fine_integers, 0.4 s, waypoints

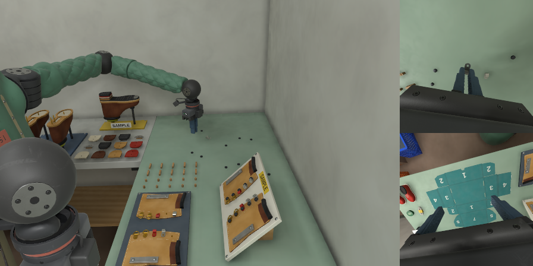R 548 -539 324, 0 0 -100, 0 100 0, 110. L 664 565 70, 1 1 -100, 56 83 1, 9. Base. Camera 734 -809 707, -3 90 -43, 100 1 -4
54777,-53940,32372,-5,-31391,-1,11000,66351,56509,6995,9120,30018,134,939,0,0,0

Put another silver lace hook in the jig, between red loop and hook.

54774,-53990,32349,-8,-31405,-8,11000,64368,41545,6966,13094,28554,79,0,1,-5,-7
